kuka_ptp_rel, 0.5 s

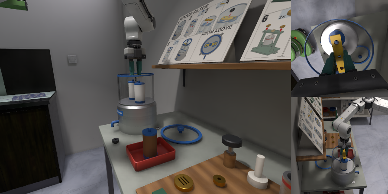R joints 41 99 -107 82 -79 75 -45, 864 4 280, -1 0 -100, 99 -12 -1, 25. Torso joints 519. Camera 522 -630 321, 52 83 -22, 84 -53 -3

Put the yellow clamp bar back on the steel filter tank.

PTP_REL {A1 -0.20, A2 -0.90, A3 -0.65, A4 -0.27, A5 -0.72, A6 -0.75, A7 0.05}
GRIP(0.0)
